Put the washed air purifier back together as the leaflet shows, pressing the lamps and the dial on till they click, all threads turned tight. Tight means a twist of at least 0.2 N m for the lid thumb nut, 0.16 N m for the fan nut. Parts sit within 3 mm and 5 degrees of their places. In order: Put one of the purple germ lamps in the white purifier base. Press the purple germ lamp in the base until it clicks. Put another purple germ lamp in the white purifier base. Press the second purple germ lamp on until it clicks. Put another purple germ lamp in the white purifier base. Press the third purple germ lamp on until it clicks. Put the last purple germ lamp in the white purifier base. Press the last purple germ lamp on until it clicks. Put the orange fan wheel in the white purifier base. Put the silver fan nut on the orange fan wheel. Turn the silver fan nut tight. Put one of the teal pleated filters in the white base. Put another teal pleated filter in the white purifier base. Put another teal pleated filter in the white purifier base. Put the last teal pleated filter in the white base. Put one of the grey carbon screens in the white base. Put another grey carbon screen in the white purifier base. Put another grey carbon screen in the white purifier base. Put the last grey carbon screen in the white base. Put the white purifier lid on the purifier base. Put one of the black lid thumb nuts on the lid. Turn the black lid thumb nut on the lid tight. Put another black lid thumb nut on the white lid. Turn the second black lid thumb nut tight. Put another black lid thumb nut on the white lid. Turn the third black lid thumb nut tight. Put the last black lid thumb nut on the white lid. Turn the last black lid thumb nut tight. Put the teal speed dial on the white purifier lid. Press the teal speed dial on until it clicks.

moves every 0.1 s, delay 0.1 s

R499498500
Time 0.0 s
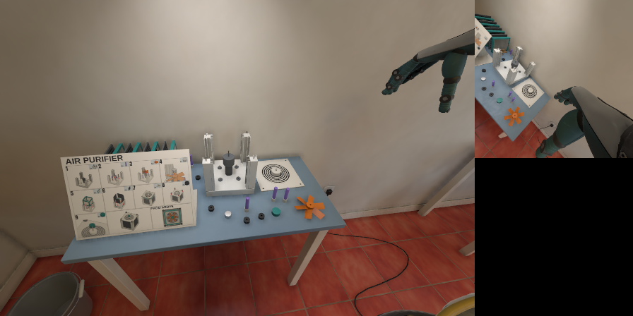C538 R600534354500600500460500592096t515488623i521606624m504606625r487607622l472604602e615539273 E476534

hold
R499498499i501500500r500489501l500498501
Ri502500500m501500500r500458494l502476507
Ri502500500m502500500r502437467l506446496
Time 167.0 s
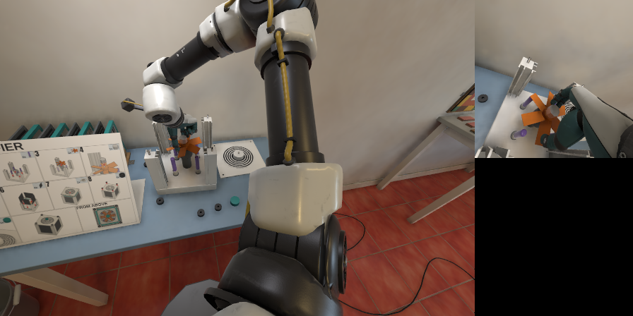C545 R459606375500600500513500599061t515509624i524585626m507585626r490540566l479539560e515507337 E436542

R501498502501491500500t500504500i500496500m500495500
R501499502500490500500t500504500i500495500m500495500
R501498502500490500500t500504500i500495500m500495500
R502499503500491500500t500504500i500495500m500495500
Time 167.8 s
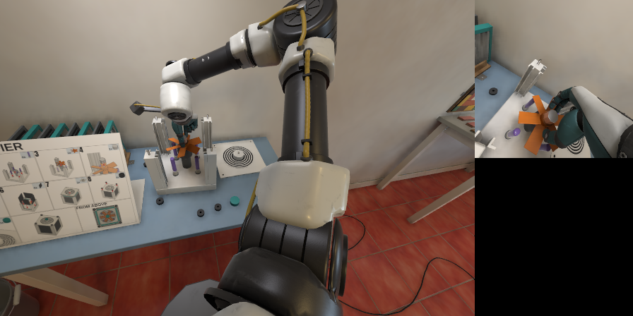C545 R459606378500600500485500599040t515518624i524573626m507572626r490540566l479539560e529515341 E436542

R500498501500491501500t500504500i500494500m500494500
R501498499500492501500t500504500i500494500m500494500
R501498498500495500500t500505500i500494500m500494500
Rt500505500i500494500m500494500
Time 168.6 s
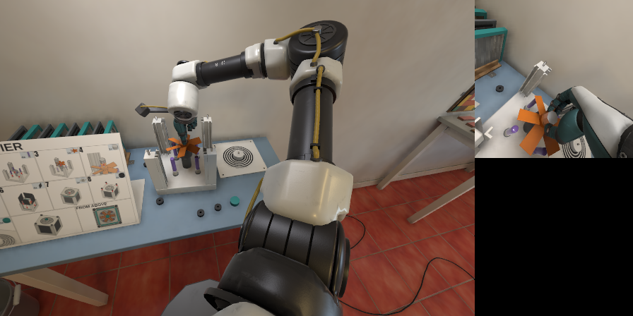C545 R459606379500600500472500596022t515527625i524565626m507563626r490540566l479539560e538524343 E436542

Rt501512497i498489497m499490497r500500497l500500497
Rt502514496m499491496r500500497
Rt502517495i498489496m500491496r500500497l501500497
R500497497500505500500t503527491i498485495m500488494r500500497
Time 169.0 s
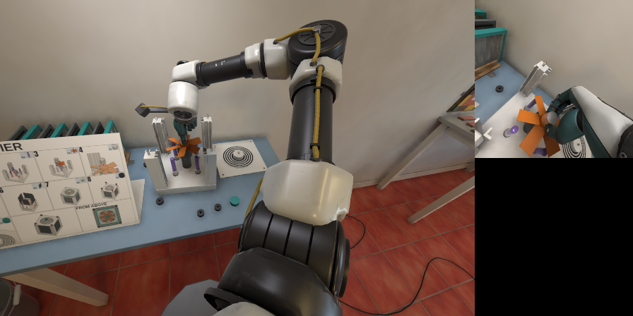C545 R459607379500600500472500596019t515527624i524563626m506560625r490540563l479539557e537523343 E436542

R500497498500512500500t503528489i498483494m500487493r500500497l501501498
R500497498500521500500t504528489i497483494m499486493r500500497l500500498
R500497497500527500500l500500498
R499497498500530500500r500501497l500500498
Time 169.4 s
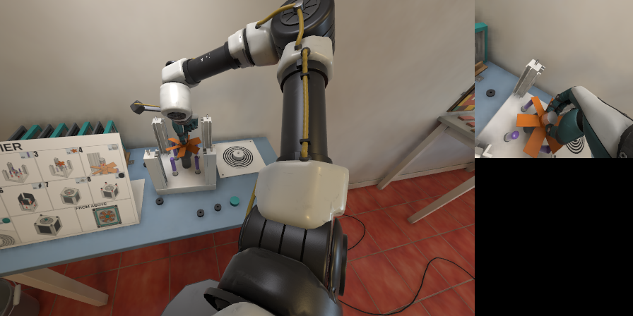C545 R459607379500600500495500600017t513528624i525562626m506560625r490540560l479540554e528515341 E436542

R500497498500531500500
R500497498500531500500
R500497499500530500500t506528490r499501499l500501499
R500497499499530500500
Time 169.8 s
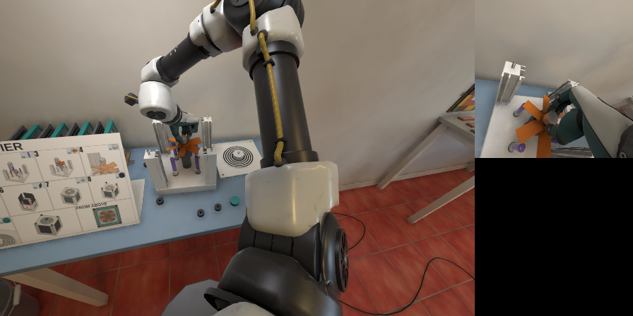C545 R459607379500600501539499592017t513528624i524562626m506560625r491541557l479540552e509507337 E436542

R500497499499531500500
R500497499500531500500r500501499l500501499
R499497499500529500500
R499497500500522501500
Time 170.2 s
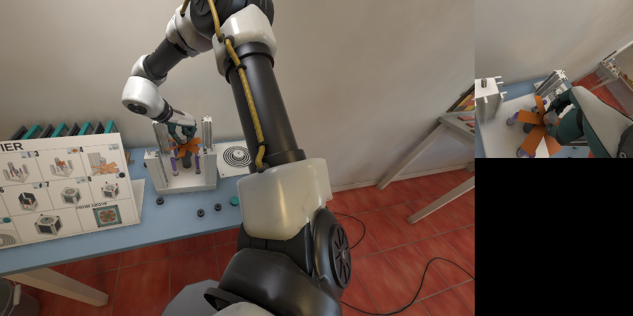C545 R460607379501600501575499566017t513528624i524562626m506560625r490542556l478541551e497509335 E436542

R500496500499514501500t507528490r500501499
R500496500499511501500
R500497500500510500500
R499497500500510500500
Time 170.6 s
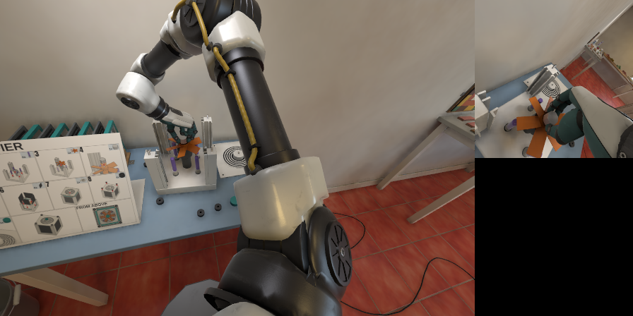C545 R459607379501600500588499548017t513528624i524562626m506559625r490543556l478542551e493511335 E436542

R499496500500511501500
R500497500500518501500
R500497500500526501500
R500496501500530501500
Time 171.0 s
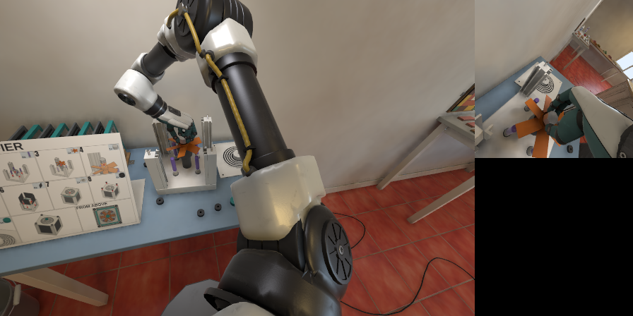C545 R459607379501600500597499526017t514528624i524562626m506559625r490543556l478542551e490514336 E436542

R500496501500530501500
R500497501500530501500
R500497501500530501500
R500496501501531501500t507528489m500487494
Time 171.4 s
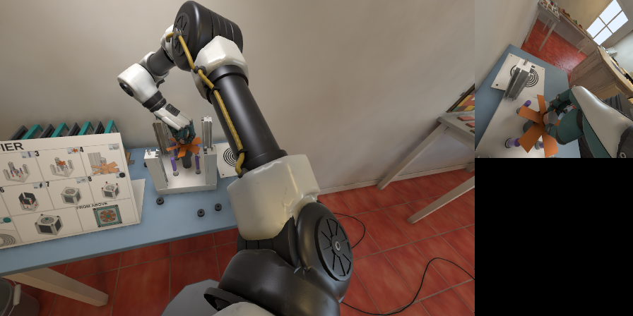C545 R459607379501600500598499482017t514528624i524562626m506560625r490543556l478542551e487521338 E436542

R501496501501531501500
R501497501500531501500
R501497502500530501500
R502496502501530501500
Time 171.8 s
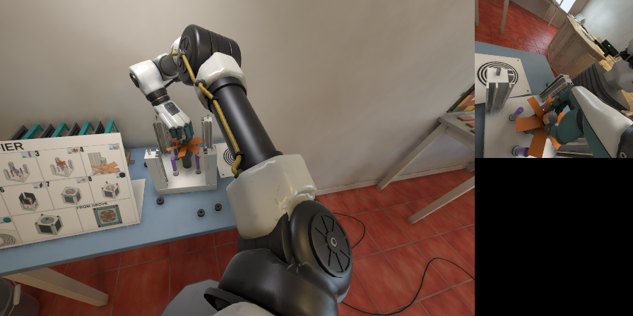C545 R459607379501600499580499440017t514528624i524562626m507560625r490543556l478542551e488529341 E436542

R502496501501531501500
R502497501501531501500
R503497501501531501500
R503496501501531501500
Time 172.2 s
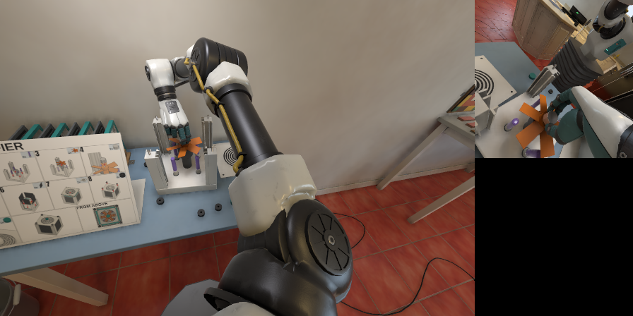C545 R459607379501600499546499411017t514529624i524562626m507560626r490543556l478542551e492533344 E436542

R503496501501531501500
R503497501501530501500
R503496501501530501500
R503496500501531500500
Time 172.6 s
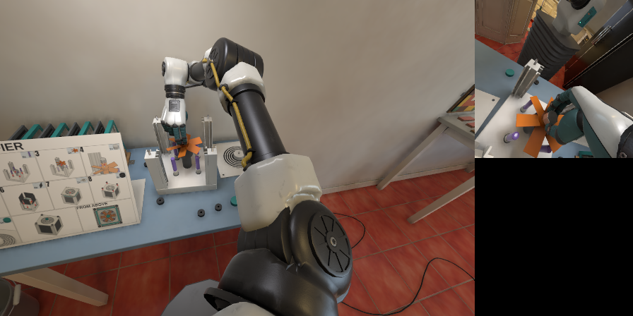C545 R459607379500600499503499400017t514529624i524562626m507560626r490543556l478542551e500534347 E436542

R503496500501529500500t507528489i496482493
R504496500501518501500
R504496499501507501500
hold
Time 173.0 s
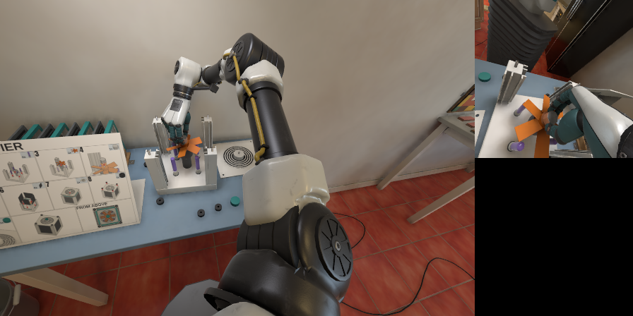C545 R459607379500600499470499405018t515529624i523562626m506560626r490543556l478542551e510532348 E436542

hold
R501498498500500500500
hold
hold
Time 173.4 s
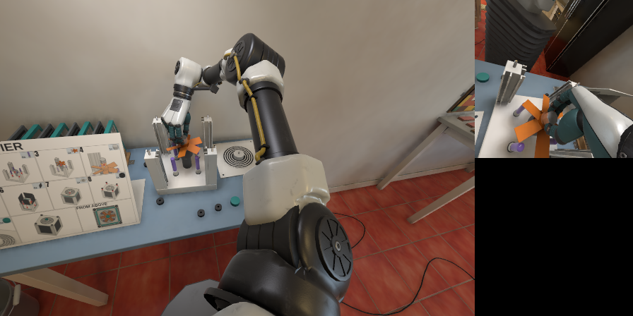C545 R459607379500600498469498405018t516528624i523562626m506559625r490543556l478542551e510532348 E436542

hold
R501498498500500500500
hold
hold
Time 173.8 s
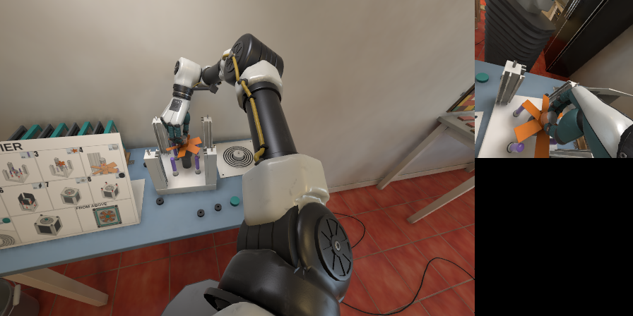C545 R458607379500600498469498405018t517528624i523562626m507559625r490543556l478542551e509532348 E436542

hold
R501498498t503529489i498483494m499489495
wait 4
Rt501516495i499490497m500494497
Rt500502500i500499500m500499500
Rt500498500i500502500m500502500
Rt500497500i499504500m500504500
Rt500493500i499509500m500512500r500499502l500499501
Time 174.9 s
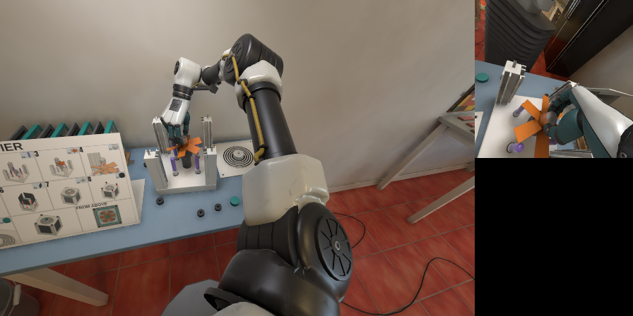C545 R458607379500600498469498405022t516525625i523564626m506560625r490543556l478542551e509532348 E436542

Rt499494500i500507500m500511500r500499504l500499504
Rt499498500i501504499m500507500r500498507l500499503
Rt499502500l501499505
R501497499501489500500r500500503l500500503
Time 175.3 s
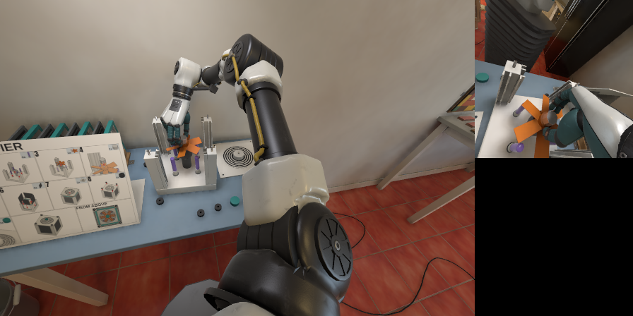C545 R458607379500600498469498405036t515520624i523571625m506571625r490541561l478540554e509532348 E436542

R503497500502468500500r500500502l500500503
R503497499501451500500t500501500r500500502
R502497498500445500500i500499500r500500502l500500502
R501498498500445500500r500500502
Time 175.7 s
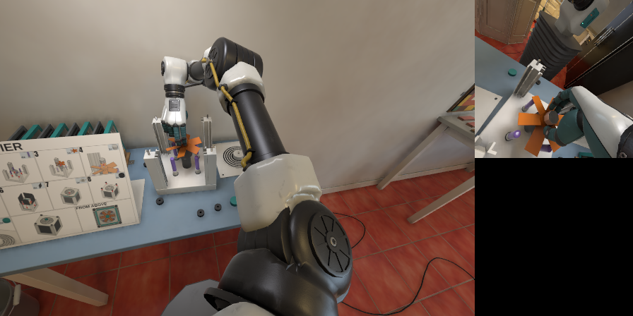C545 R459607379500600500521500402033t515522624i523571625m506571625r490541564l478540558e499533346 E436542

R501498498500444500500l501500501
R501498497500444499500l501499501
R501497498500445499500
R501497499500445500500
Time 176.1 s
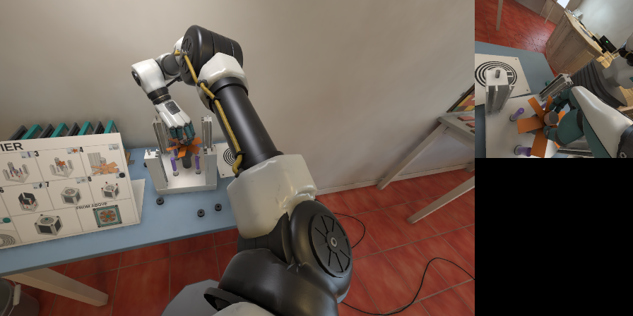C545 R459607379500600500586500450033t515523624i523570625m506571625r490540566l479539559e489529341 E436542

R501497499501445500500
R501497498501445500500
R500498498500445500500
R500498499500445500500
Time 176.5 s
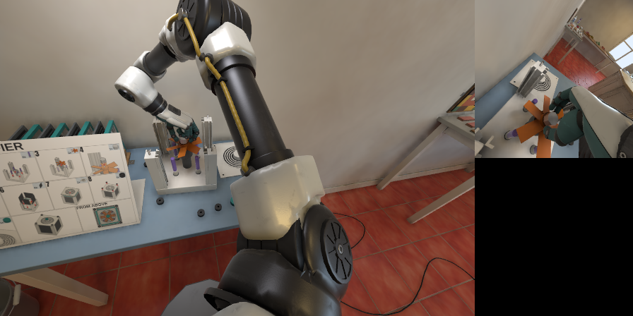C545 R460606379500600500595500530033t515523624i523570625m506571625r490540566l479539560e490515336 E436542

R501498499500445500500
R501498499501445500500
R501498499501445500500
R500498499501450500500
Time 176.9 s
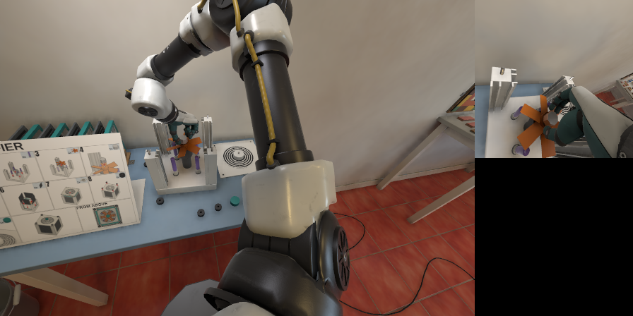C545 R459606379500600500542500591033t515523624i523570625m506571625r490540566l479539560e504507336 E436542

R500498499501459500500
R501498499500466500500
R501498499500470500500
R500499499501481500500
